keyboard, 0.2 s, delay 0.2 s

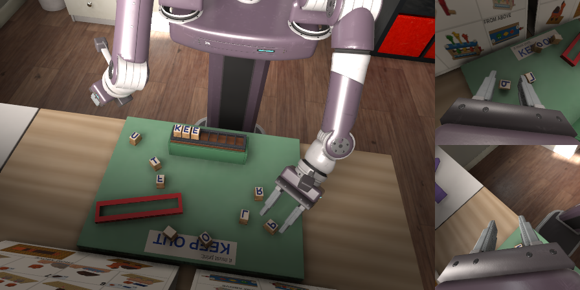R -254 582 572, -47 75 46, 70 0 71, 48. L 168 681 288, -49 72 -49, -71 0 71, 48. Base. Camera 765, 4 81 59, 100 -5 0

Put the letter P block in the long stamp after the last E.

L> f4 x11
